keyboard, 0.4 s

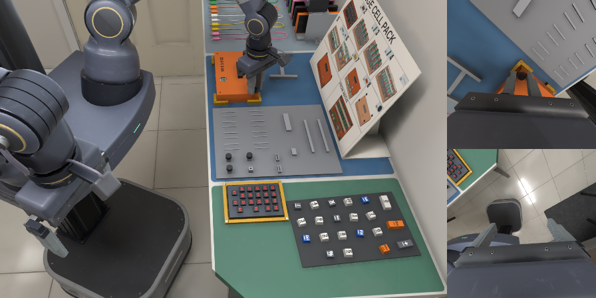R -210 500 276, 0 100 0, -40 0 -92, 110. L 99 727 831, 0 100 0, -76 0 -65, 22. Base. Camera 777, 1 77 63, 100 -1 0

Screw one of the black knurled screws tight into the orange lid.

L> r1 q49
